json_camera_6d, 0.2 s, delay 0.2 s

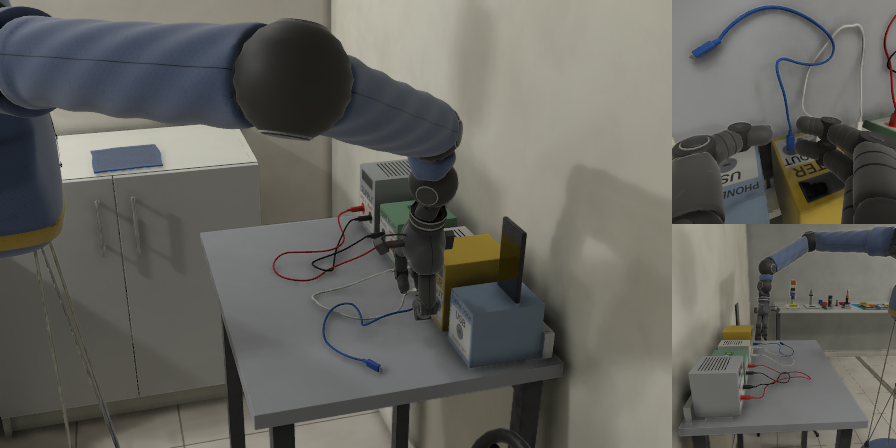R 139 131 1429, -4 74 67, -16 -67 73, 26, tips 0 -25 159, 15 23 160, -15 24 160. Camera 778, 0 -91 -41
{"arm": {"position": [0.139, 0.131, 1.429], "rotation": [-0.986, 0.076, -0.148, -0.161, -0.666, 0.728], "gripper": 0.026, "thumb": [0.000, -0.025, 0.159], "index": [0.015, 0.023, 0.160], "middle": [-0.015, 0.024, 0.160]}}

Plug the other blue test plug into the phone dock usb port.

{"arm": {"position": [0.100, 0.150, 1.392], "rotation": [-0.984, -0.062, 0.166, 0.177, -0.434, 0.883], "gripper": 0.026, "thumb": [0.000, -0.025, 0.159], "index": [0.015, 0.023, 0.160], "middle": [-0.015, 0.024, 0.161]}}
